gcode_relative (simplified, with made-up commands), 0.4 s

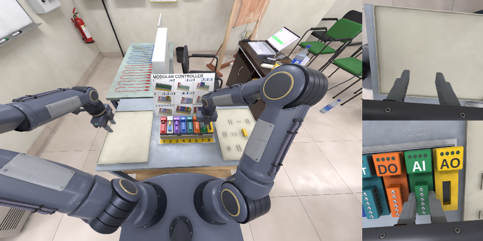R 450 -158 101, 0 0 -100, -1 -100 0, 19. L 412 358 180, 0 0 -100, 100 0 0, 42. Base. Head -2 54. Camera 46 -2 729, 58 -2 -81, -4 -100 0

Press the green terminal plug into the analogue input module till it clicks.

T1 G91 G1 X-0.1 Y0.1 Z1.0 A0.0 B0.0 C0.0 S33.7
T2 G91 G1 X-0.4 Y-0.2 Z0.2
